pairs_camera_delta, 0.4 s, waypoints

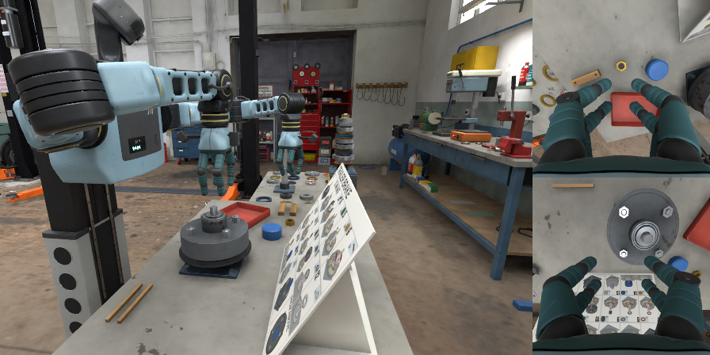R -112 17 671, 1 97 24, 15 -24 96, 62, tips 19 -40 131, 19 38 131, -19 38 131, -19 -38 131. L 83 -23 967, 1 97 25, -51 22 -83, 25, tips 19 21 131, 19 -21 132, -19 -21 132, -19 20 131. Base. Camera 1258, -1 -97 -25

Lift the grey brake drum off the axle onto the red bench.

R: position x=-24 y=+39 z=+71 rotation rx=+0.6 ry=-0.1 rz=+0.1 grip=+8 thumb thumb_x=+0 thumb_y=-3 thumb_z=+0 index index_x=+0 index_y=+5 index_z=+0 middle middle_x=+0 middle_y=+5 middle_z=+0 ring ring_x=+0 ring_y=-5 ring_z=+0 | L: position x=+0 y=-3 z=-1 rotation rx=+0.1 ry=+0.0 rz=+0.1 grip=-1 thumb thumb_x=+0 thumb_y=+0 thumb_z=+0 index index_x=+0 index_y=+0 index_z=+0 middle middle_x=+0 middle_y=+0 middle_z=+0 ring ring_x=+0 ring_y=+0 ring_z=+0 | base forward=+0 left=+1 turn_left=+0.0
